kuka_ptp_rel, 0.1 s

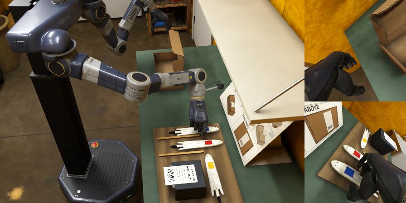R joints 7 76 -99 43 55 -92 122, 619 -181 861, 0 0 -100, 17 -99 0, 30, tips 16 16 107, 16 78 107, 6 44 74, -10 40 66, -22 39 60. L joints 62 30 -10 107 28 -109 -27, 370 472 972, -8 -2 -100, -98 -17 9, 66, tips 15 -6 125, 21 -87 126, 4 -87 126, -13 -87 121, -28 -90 109. Torso joints 606. Base. Camera 574 -1123 1870, -13 73 -67, 99 13 -5

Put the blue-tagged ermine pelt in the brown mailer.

R: PTP_REL {A1 -0.55, A2 -0.59, A3 0.04, A4 -1.11, A5 -0.26, A6 0.64, A7 -0.14}
R: GRIP(30.2)
L: GRIP(66.1)
